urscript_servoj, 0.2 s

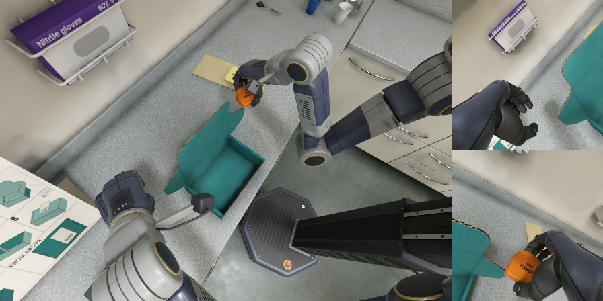R joints -33 37 17 115 -41 -115 18, 462 -160 221, 1 0 -100, 86 -51 0, 55, tips 15 12 124, 21 81 125, 4 82 125, -13 78 121, -27 78 109. L joints 46 57 -45 97 57 -84 -6, 560 213 253, 15 -9 -98, -85 49 -17, 27, tips 15 -26 124, 21 -68 125, 4 -68 125, -13 -69 122, -27 -71 109. Torso joints 669. Base. Camera 387 233 694, 11 -39 -91, -91 -40 6
servoj([-0.5795, 0.6524, 0.2984, 2.0096, -0.7168, -2.0096, 0.3066]) # right
rq_move(110) # right
set_thumb([0.015, 0.012, 0.124]) # right
set_index([0.021, 0.081, 0.125]) # right
set_middle([0.004, 0.082, 0.125]) # right
set_ring([-0.013, 0.078, 0.121]) # right
set_little([-0.027, 0.078, 0.109]) # right
servoj([0.7963, 0.9866, -0.7768, 1.6913, 0.9912, -1.4719, -0.1097]) # left
rq_move(184) # left
set_thumb([0.015, -0.026, 0.124]) # left
set_index([0.021, -0.068, 0.125]) # left
set_middle([0.004, -0.068, 0.125]) # left
set_ring([-0.013, -0.069, 0.122]) # left
set_little([-0.027, -0.071, 0.109]) # left
set_torso([0.669])
set_base([0.000, 0.000, 0.0000])

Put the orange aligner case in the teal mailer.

servoj([-0.8719, 0.7431, 0.4608, 2.0348, -0.9557, -2.0154, 0.2367]) # right
rq_move(149) # right
set_thumb([0.014, 0.031, 0.122]) # right
set_index([0.020, 0.071, 0.124]) # right
set_middle([0.004, 0.076, 0.125]) # right
set_ring([-0.012, 0.075, 0.121]) # right
servoj([0.7971, 0.9852, -0.7767, 1.6916, 0.9913, -1.4709, -0.1108]) # left
rq_move(183) # left
set_index([0.021, -0.067, 0.125]) # left
set_base([0.000, 0.000, -0.0003])
